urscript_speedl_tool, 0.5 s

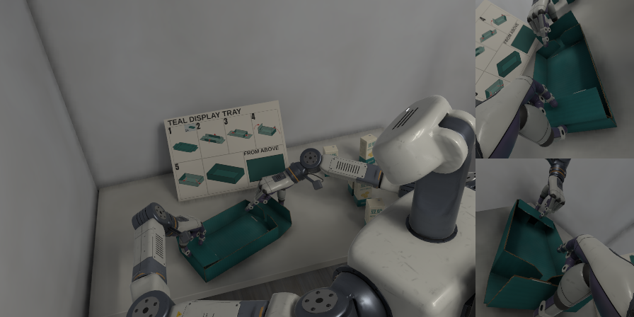R -18 930 1060, -42 90 -12, -86 -44 -26, 74, tips 14 -15 122, 15 104 124, 6 44 74, -10 40 66, -21 39 60. L -229 920 907, 1 100 4, -61 4 -79, 21, tips 14 -21 124, 16 -70 124, 6 -44 65, -10 -42 59, -22 -40 53. Base. Camera 987, -6 56 83, 99 11 0

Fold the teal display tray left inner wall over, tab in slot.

speedl(in_tool([0.017, 0.066, -0.021, 0.00, 0.00, 0.00]), a=5) # right
rq_move(107) # right
set_thumb([0.002, 0.009, 0.002]) # right
set_index([0.000, 0.000, 0.000]) # right
set_middle([0.000, 0.000, 0.000]) # right
set_ring([0.000, 0.000, 0.000]) # right
set_little([0.000, 0.000, 0.000]) # right
speedl(in_tool([0.000, 0.000, 0.000, 0.00, 0.00, 0.00]), a=5) # left
rq_move(237) # left
set_thumb([0.000, 0.000, 0.000]) # left
set_index([0.000, 0.000, 0.000]) # left
set_middle([0.000, 0.000, 0.000]) # left
set_ring([0.000, 0.000, 0.000]) # left
set_little([0.002, 0.000, 0.002]) # left
set_base([0.000, 0.000, 0.000])
